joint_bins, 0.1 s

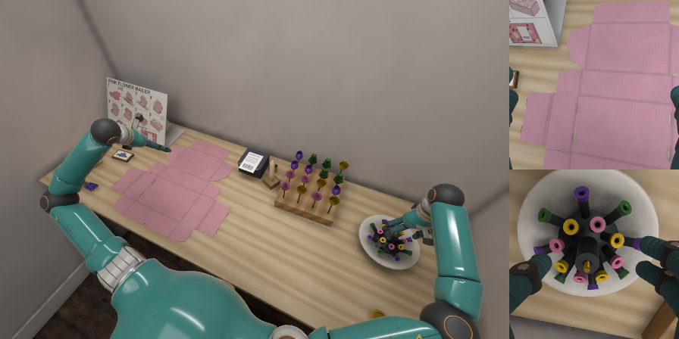R joints 117 87 -77 70 101 -99 -100, 562 -468 151, 1 1 -100, -35 94 1, 72, tips 0 -45 145, 12 45 147, -12 44 146. L joints 32 98 44 114 -98 106 -63, 457 465 302, 60 23 -77, 7 -97 -23, 126, tips 0 75 145, 12 -74 147, -12 -74 147. Torso joints 369. Base. Camera 53 -178 898, 57 29 -76, 43 -90 -2

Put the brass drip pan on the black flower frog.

124 145 131 152 132 130 138 147 128 128 128 128 128 128 128 128 128 128 128 128 128 128 128 128 255 128 128 128 128 128 128 128 128 128 128 128 128 128
